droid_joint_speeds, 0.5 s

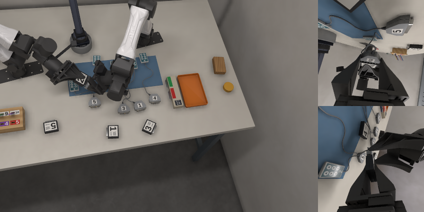R joints 56 -45 164 0 107 91, 231 -60 903, 71 53 -47, 28 39 88, 16. L joints 39 22 97 60 30 -90, 268 -28 887, -53 -68 -50, 78 -63 2, 52. Camera 887 -165 1984, -35 30 -89, 39 91 15

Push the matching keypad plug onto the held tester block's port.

[0.00, 0.01, 0.00, -0.01, 0.01, 0.00, 0.47, 0.00, 0.00, 0.00, -0.01, 0.01, 0.03, 0.44]
